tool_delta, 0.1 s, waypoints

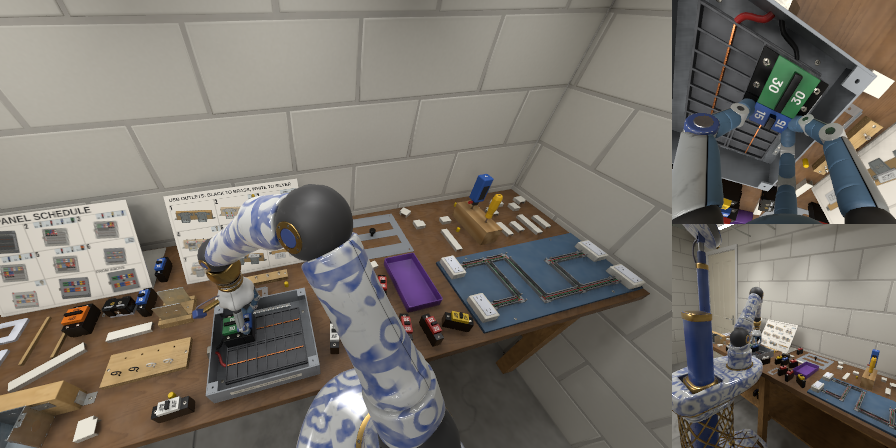R -248 667 364, 2 100 0, -23 0 97, 29, tips 0 -44 149, 7 9 146, -7 10 147. Base. Camera 1625, 0 67 74, 100 0 0

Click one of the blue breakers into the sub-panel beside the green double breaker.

R500500507500500500485t500529493i496490497m508488494 B500500500
